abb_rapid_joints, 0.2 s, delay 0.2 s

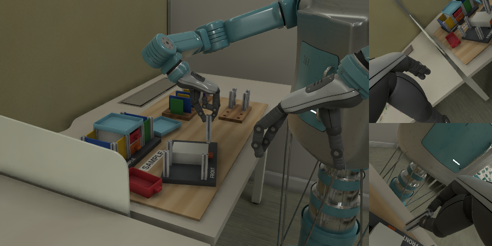R joints 76 13 -74 72 111 -105 -101, 398 -43 916, -14 4 -99, -95 28 15, 0, tips 15 38 123, 16 57 124, 6 45 62. L joints 52 119 -52 139 105 -35 -8, 329 362 1021, 0 0 -100, -87 50 1, 96, tips 15 12 123, 21 -106 124, 4 -106 125. Torso joints 297. Base. Camera 561 808 1278, -11 -91 -40, -99 11 2
T_ROB_R: MoveAbsJ [75.8,12.8,-74.4,71.8,111.0,-104.8,-100.8], vmax, fine, tool0;
T_ROB_R: g_MoveTo 0.0;
T_ROB_R: Set_thumb [15.3,37.7,123.4];
T_ROB_R: Set_index [16.5,56.6,124.3];
T_ROB_R: Set_middle [6.1,45.5,62.2];
T_ROB_L: MoveAbsJ [51.5,118.7,-52.1,138.7,105.3,-35.5,-7.5], vmax, fine, tool0;
T_ROB_L: g_MoveTo 96.0;
T_ROB_L: Set_thumb [15.2,12.0,123.1];
T_ROB_L: Set_index [21.2,-105.7,124.2];
T_ROB_L: Set_middle [4.1,-106.2,125.3];
Set_torso [297.0];
Set_base [0.0,0.0,0.0];

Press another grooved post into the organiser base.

T_ROB_R: MoveAbsJ [75.5,5.7,-80.5,59.1,109.8,-101.1,-109.7], vmax, fine, tool0;
T_ROB_R: Set_thumb [21.8,68.2,108.5];
T_ROB_R: Set_index [21.7,28.6,109.8];
T_ROB_L: MoveAbsJ [51.8,118.8,-52.2,138.7,105.8,-35.6,-7.9], vmax, fine, tool0;
Set_torso [296.0];
Set_base [-0.1,-0.2,0.0];
